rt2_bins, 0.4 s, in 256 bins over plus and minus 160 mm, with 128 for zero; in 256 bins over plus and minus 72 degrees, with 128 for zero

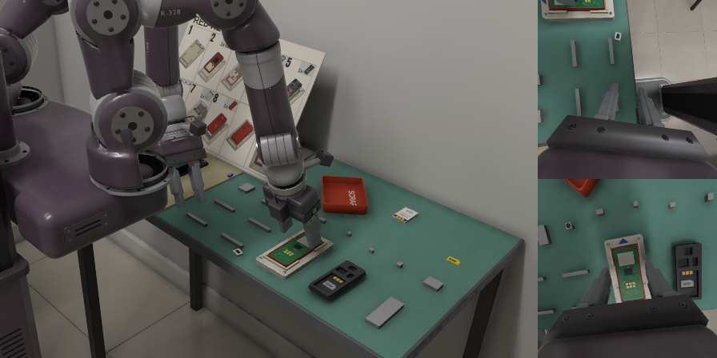R 347 -311 51, 34 0 -94, 0 -100 0, 60. L 259 -95 66, -14 -49 -86, -97 26 0, 33. Base. Camera -434 -908 715, 66 57 -49, 68 -74 4

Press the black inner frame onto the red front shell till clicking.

0 128 128 136 128 128 128 92 128 128 128 128 128 128 166 128 128 128
